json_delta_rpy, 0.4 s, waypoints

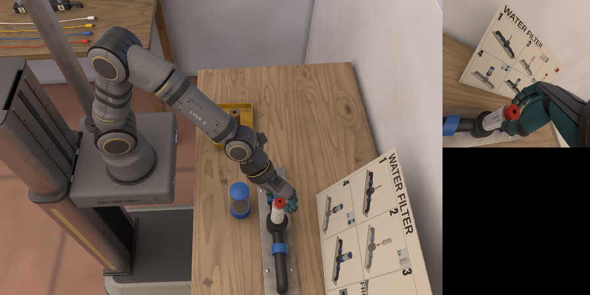R 463 -166 175, -1 0 -100, 81 -58 -1, 34, tips 13 16 105, 18 62 105, 3 63 105. Base. Camera 364 -583 1053, -4 55 -83, 100 -2 -6

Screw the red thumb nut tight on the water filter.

{"arm": {"position": {"x": -1.1, "y": -1.1, "z": 1.8}, "rotation": {"roll": 0.1, "pitch": -0.3, "yaw": 30.7}, "grip": 0.42, "thumb": {"thumb_x": -0.1, "thumb_y": -0.3, "thumb_z": 0.0}, "index": {"index_x": 0.0, "index_y": 0.1, "index_z": 0.0}, "middle": {"middle_x": 0.0, "middle_y": 0.1, "middle_z": 0.0}}}
